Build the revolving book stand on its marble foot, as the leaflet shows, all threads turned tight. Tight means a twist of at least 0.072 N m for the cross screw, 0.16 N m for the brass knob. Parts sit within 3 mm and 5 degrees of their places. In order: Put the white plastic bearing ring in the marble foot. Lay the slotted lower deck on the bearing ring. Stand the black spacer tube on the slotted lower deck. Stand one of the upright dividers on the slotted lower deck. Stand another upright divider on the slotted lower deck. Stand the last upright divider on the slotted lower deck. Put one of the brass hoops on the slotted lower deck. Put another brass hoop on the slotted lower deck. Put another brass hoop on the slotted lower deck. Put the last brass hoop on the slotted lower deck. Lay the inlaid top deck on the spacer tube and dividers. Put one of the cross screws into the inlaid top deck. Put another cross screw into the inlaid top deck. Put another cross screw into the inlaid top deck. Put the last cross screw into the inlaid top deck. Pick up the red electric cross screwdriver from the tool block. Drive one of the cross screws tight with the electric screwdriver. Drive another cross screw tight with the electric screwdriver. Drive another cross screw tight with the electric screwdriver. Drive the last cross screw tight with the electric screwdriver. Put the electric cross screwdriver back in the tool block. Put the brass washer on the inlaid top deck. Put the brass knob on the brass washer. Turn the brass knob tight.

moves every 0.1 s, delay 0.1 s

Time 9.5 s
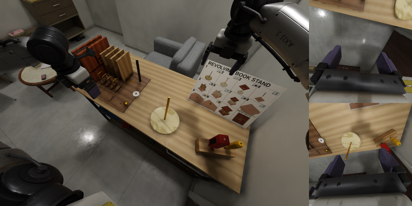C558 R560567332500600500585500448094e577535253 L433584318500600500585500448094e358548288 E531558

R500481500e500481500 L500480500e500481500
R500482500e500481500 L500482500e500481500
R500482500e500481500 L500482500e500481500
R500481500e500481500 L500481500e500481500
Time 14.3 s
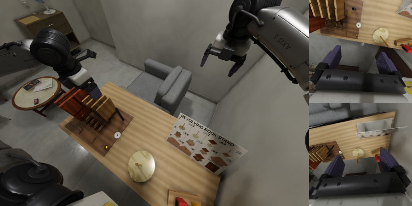C558 R561572330500600500585500447094e578539251 L433589317500600500585500447094e358553289 E531558

hold
hold
E501500
E514500
E541500
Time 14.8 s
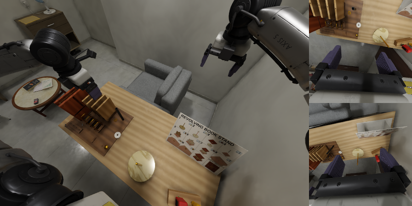C558 R561571330500600500585500447094e578539251 L433588318500600500585500447094e358553289 E532558

E575499
E604499
E617498
E611499
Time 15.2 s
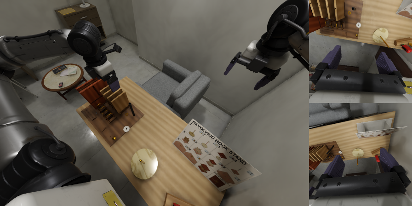C559 R581570318500600500574500433094e584537237 L454587328500600500574500433094e374552313 E550558

E586499
hold
hold
hold
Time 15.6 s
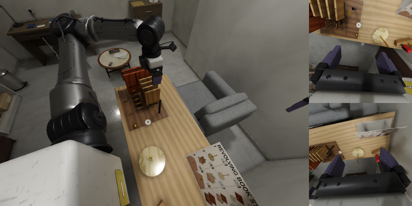C557 R607571278500600500537500407094e574538204 L496588343500600500538500407094e418552363 E570558

hold
hold
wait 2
L500499500500500500478
L500498500
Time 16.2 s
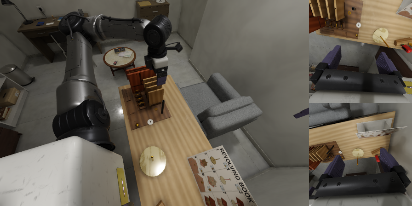C558 R609572272500600500533500405094e572540200 L501589342500600500533500406094e424554367 E571558

hold
hold
hold
hold
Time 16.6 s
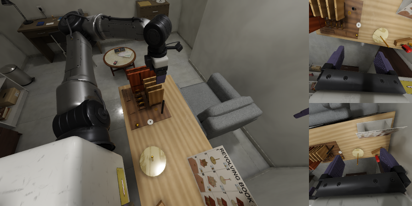C558 R609572272500600500533500405094e572540200 L501589342500600500533500406072e424554367 E571558

hold
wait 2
L500502501
L501506504498499501500
L502511506497499502500
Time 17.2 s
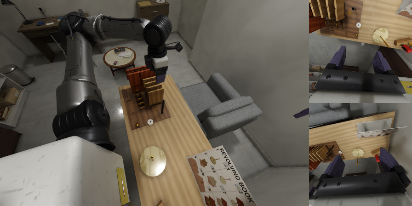C558 R609572272500600500533500405094e572540200 L502590343499600499533499406072e424555367 E571558

L503515508497499502500
L503520510496498503500e504515503
L503526511495498503500e503523504
L504532511494498504500
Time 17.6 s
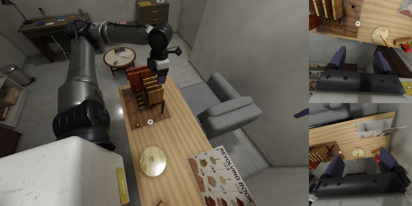C558 R609572272500600500533500405094e573540200 L503599347495600492536494407072e426562368 E571558

L504537511494499505500
L503543510493499507500
L502548508493499508500e512533503
L502554505493501509500e513534502
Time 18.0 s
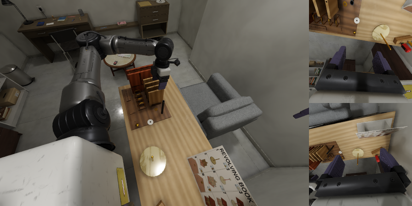C557 R610569269500600500533500406094e574537197 L505614348486597481539488408072e431571366 E571558

L501558502494502509500e515534500
L499561499494503510500e517534499
L496564495494504512500e520533498
L495565491495506513500e523535496
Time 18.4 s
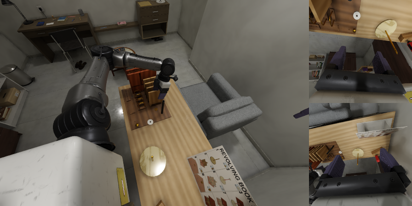C557 R610569269500600500533500406094e574537197 L505641348469591473537485408072e439586366 E571558

L493564487496508513500e524534494
L490563485497510513500e525531493
L487560485499511513500e526529492
L486556485500512513500e527526491
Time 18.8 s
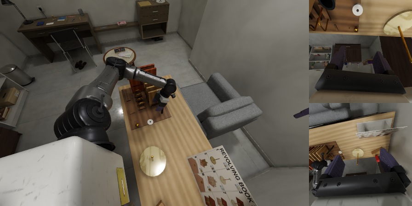C558 R609572272500600500533500405094e572540200 L499672345448581474526487404072e449603366 E571558

L485551485500514513500e528525489
L485547487501515513500e529523488
L485542490502515512500e528521488
L486536494503516511500e527518488
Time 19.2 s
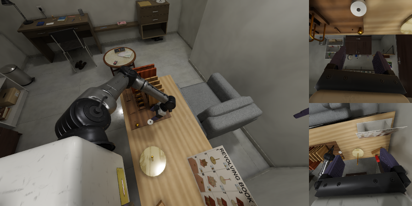C558 R609572272500600500533500405094e572540200 L493693339429569489507491401072e461614361 E571558

L487530498503516510500e525515488
L489526501504515509500e524512488
L491521503504514508500e523510488
L493517505504514508500e521509488
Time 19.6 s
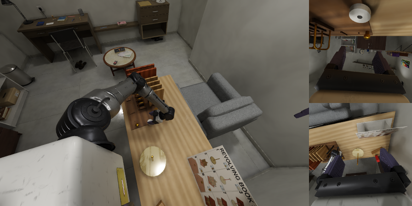C558 R609572272500600500533500405094e572539200 L488704339419558510485495401072e472619356 E571558

L495513507504512507500e518507490
L497510507504511505500e515506492
L498507507504509504500e513504493
L499505506503507503500e510503494
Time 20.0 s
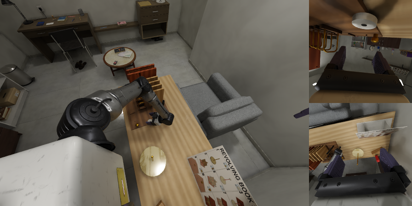C558 R609572272500600500533500405094e572540200 L486709342417550526469499405072e479622352 E571558

L500503504502505503500e507502495
L500502503501503502500e505501497
hold
hold
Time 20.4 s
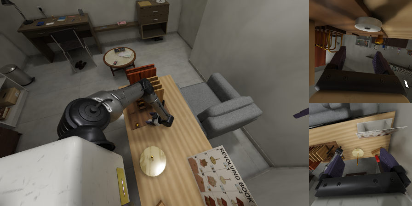C558 R609572272500600500533500405094e572540200 L486710344417547531464500407072e481622350 E571558

L500500500500501499500
hold
hold
L500509498
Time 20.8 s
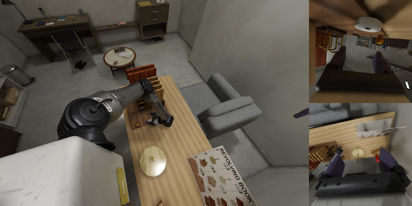C558 R609572272500600500533500405094e572540200 L486710344418547532463500407072e481622351 E571558

L499518497
L499523497
L499523499
L500519500
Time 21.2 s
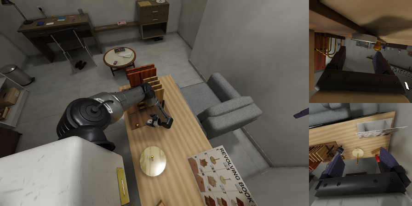C558 R609572272500600500533500405094e572540200 L486719343418547532464500407072e483628345 E571558

L500514500500500500500
L500508500
hold
L500500500500500500500
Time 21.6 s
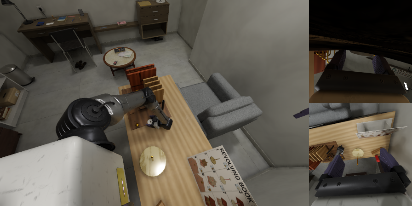C558 R609572272500600500533500405094e572540200 L486723343418547532464500407072e483631342 E571558

L500500500500500500496
L500500500
hold
L500500500500500500496
L500500500500500500496
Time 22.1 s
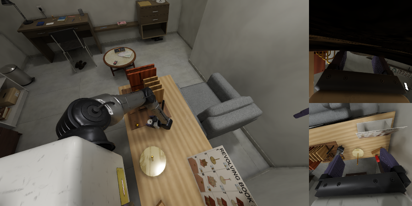C558 R609572272500600500533500405094e572540200 L486723343418547532464500407065e483631342 E571558

L500500500500500500496
L500500500500500500496
L500500500500500500496
L500500500500500500496
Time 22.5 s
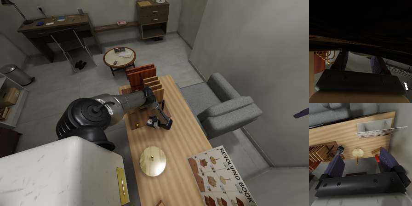C558 R609572272500600500533500405094e572540200 L486723343418547532464500407057e483631342 E571558

L500500500500500500496
L500500500500500500496
L500500500500500500496
L500500500500500500496
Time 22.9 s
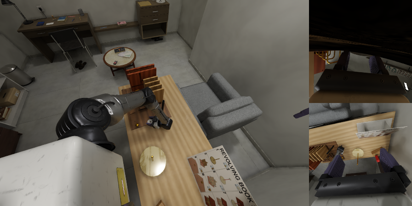C558 R609572272500600500533500405094e572540200 L486723343418547532464500407051e483631342 E571558

hold
hold
L500500500500500500496
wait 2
L500486500
L500472499500498500500
L501458497500491498500
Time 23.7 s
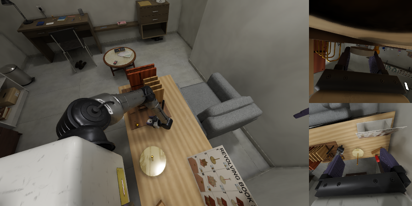C558 R609572272500600500533500405094e572540200 L486717342418547531465500406050e482627346 E571558

L503450489500483495500e483466532
L505445481500478494500e482466530
L508445474500475495500e481470524
L511446469499475497500
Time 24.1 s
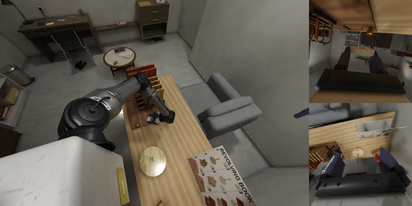C558 R609572272500600500533500405094e572540200 L488694335416555507493502400050e474613359 E571558

L514446467499475498500
L516448466499475498500
L518449465499475499500
L519450464498476500500
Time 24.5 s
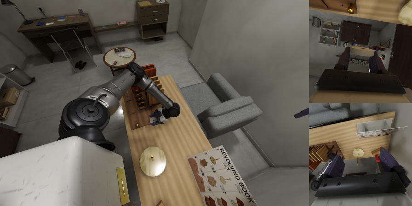C558 R609572272500600500533500405094e572540200 L494672320422558477529501404050e468605364 E571558

L519451461498477501500
L518455456498476502500e498488505
L516460451497475502500e501491503
L512468446496476503500
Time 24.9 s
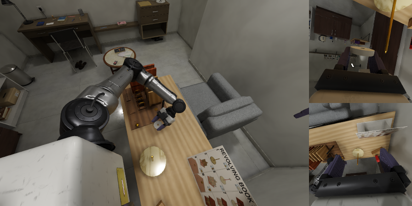C558 R609572272500600500533500405094e572540200 L502653302434556450560499420050e467600366 E571558

L507478443496476504500
L502490447496479504500
L498500456496483504500
L496507470497487503500
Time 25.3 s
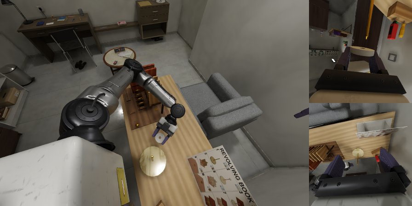C558 R609572272500600500533500405094e572540200 L503647280449549430581500441050e467603364 E571558

L495509481498491502500
L497506491499495501500
hold
hold
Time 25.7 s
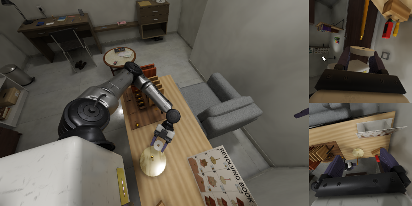C558 R609572272500600500533500405094e572540200 L502650275454547425586501449050e466606364 E571558

hold
hold
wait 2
L493501490
L487503480
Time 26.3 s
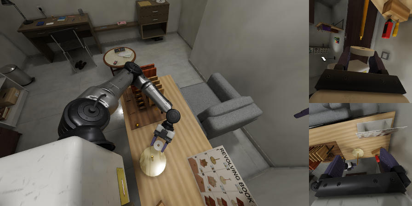C558 R609572272500600500533500405094e572540200 L501650273454547425586501448050e466606364 E571558

L483504474
L483504475
L487506481
L493510489
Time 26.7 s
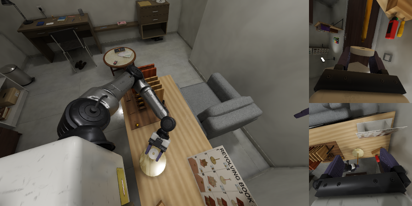C558 R609572272500600500533500405094e572540200 L494652263454547425586501448050e467611361 E571558

L497513496
L499514499
L500515500e502503498
L501517500
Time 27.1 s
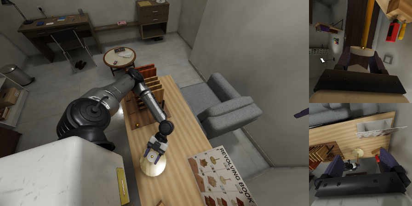C558 R609572272500600500533500405094e572540200 L493658262454547424586501448050e468613360 E571558

L500527500
L500538500
L500547500
L500551500
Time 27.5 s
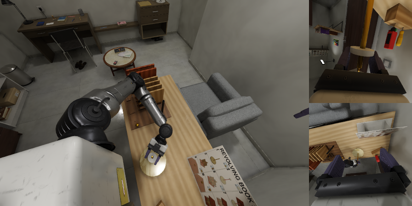C558 R609572272500600500533500405094e572540200 L494674262454547424586501448050e468620356 E571558

L500553500
L500553500
L500552500e505522481
L500551500e506521480
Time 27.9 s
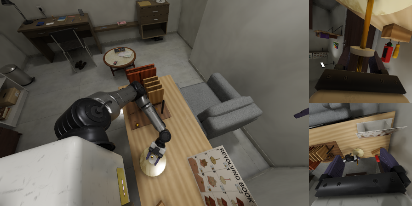C558 R609572272500600500533500405094e572540200 L493697262454547424586501448050e469631348 E571558

L501544500
L500537500
L500528500
L500520500
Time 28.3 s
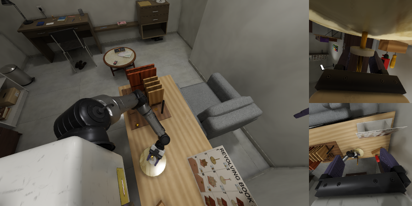C558 R609572272500600500533500405094e572540200 L494713262454547424586501448050e471638340 E571558

L500516500
L500514499
L500508500
hold
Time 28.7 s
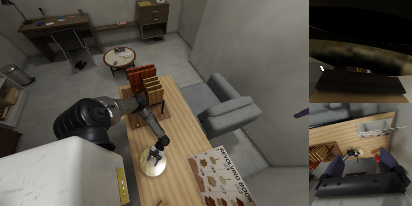C558 R609572272500600500533500405094e572540200 L493719262454547425586501448050e471641337 E571558

hold
L500500500500500500513
hold
hold
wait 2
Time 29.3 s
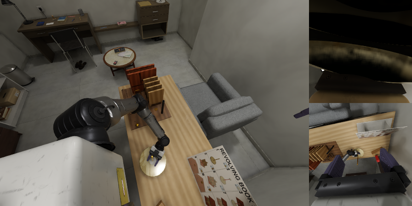C558 R609572272500600500533500405094e572540200 L493719262454547425586501448060e471641337 E571558

hold
hold
hold
L506491508
L511482518
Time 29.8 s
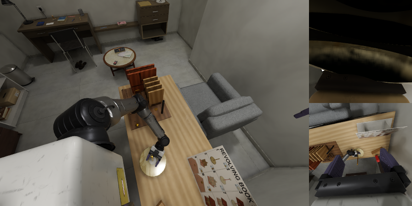C558 R609572272500600500533500405094e572540200 L494718263454547424586501448063e471640338 E571558

L515475527501501498500
L515471531502502495472
L513468538505503490500e497467531
L510467545508505487500
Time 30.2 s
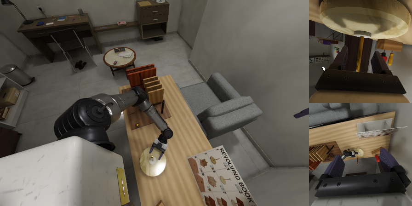C558 R609572272500600500533500405094e572540200 L501705276457554428584496446063e470629349 E571558

L505467551510506485500
L501469552509506485500
L497471554509507487500
L495472555509507488500
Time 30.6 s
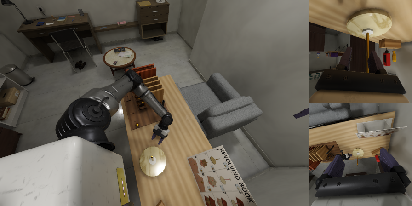C558 R609572272500600500533500405094e572540200 L501692299464572441577486437037e461612362 E571558

L494471555509507488500
L493472555509507489500
L494472556509507490500
L494472556508507490500
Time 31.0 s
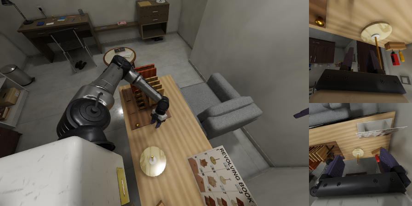C558 R609572272500600500533500405094e572540200 L499679323473585455567483428035e448595369 E571558

L494473556508507490500
L494473556508507491500
L494473556509507492500
L493474556508506493500
